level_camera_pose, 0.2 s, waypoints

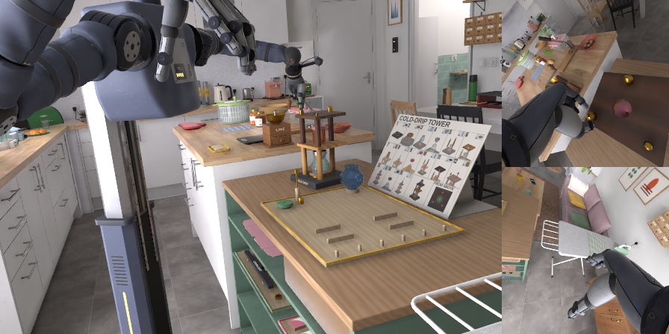R -59 -4 526, 0 100 0, 97 0 -25, 96, tips 15 -12 123, 21 106 124, 4 106 125, -13 107 122, -28 104 102. L 195 177 1685, -2 100 -5, -24 -6 -97, 15, tips 15 -26 124, 16 -68 125, 6 -44 73, -10 -40 65, -22 -39 59. Base. Camera 496, -2 24 97, 100 9 0
R485499381500600500597500475096t500500500i500500500m500500500r500500500l500500500 L549544671498600495476494403015t500500500i500500500m500500500r500500500l500500500 B500500500

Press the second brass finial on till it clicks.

L548543671498600495476494403024t500507500i500496500m500500501l500500501
